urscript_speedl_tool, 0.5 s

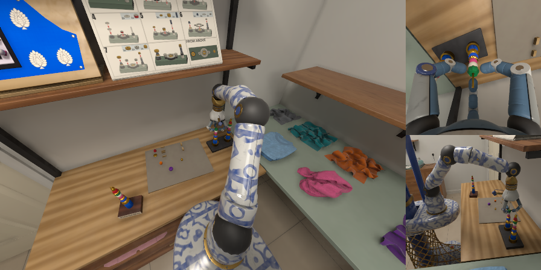R 83 562 633, 0 100 0, -90 0 43, 29, tips 0 -22 132, 19 11 133, -20 11 133. Base. Camera 1501, 0 69 72, 100 0 0

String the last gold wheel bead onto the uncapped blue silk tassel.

speedl(in_tool([0.121, 0.105, -0.013, 0.00, -0.01, 0.12]), a=5)
rq_move(195)
set_thumb([0.000, -0.004, 0.002])
set_index([0.004, 0.002, 0.000])
set_middle([-0.005, 0.005, 0.000])
set_base([0.000, 0.000, 0.000])
